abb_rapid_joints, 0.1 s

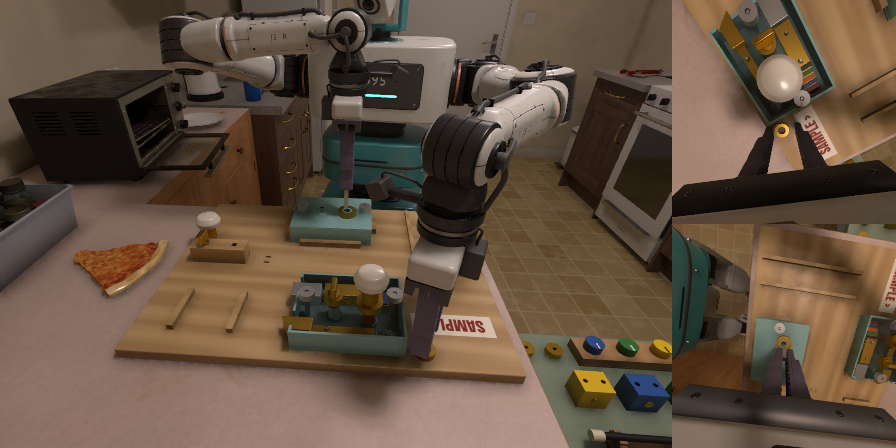R joints 108 18 -85 107 109 -95 -8, 351 -21 1031, 0 -1 -100, 99 15 0, 7. L joints 98 10 -100 41 101 -90 -74, 624 143 950, 0 0 -100, -97 24 0, 39. Torso joints 342. Base. Camera 968 95 1331, -83 -18 -53, -22 98 0
T_ROB_R: MoveAbsJ [107.8,18.0,-85.3,107.3,109.3,-94.8,-7.8], vmax, fine, tool0;
T_ROB_R: g_MoveTo 6.7;
T_ROB_L: MoveAbsJ [97.5,10.3,-99.5,41.3,101.0,-90.3,-73.7], vmax, fine, tool0;
T_ROB_L: g_MoveTo 38.6;
Set_torso [342.0];
Set_base [0.0,0.0,0.0];

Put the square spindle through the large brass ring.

T_ROB_R: MoveAbsJ [107.6,17.8,-85.3,107.5,109.1,-94.5,-7.5], vmax, fine, tool0;
T_ROB_R: g_MoveTo 0.4;
T_ROB_L: MoveAbsJ [97.5,10.4,-99.5,41.4,101.0,-90.3,-73.7], vmax, fine, tool0;
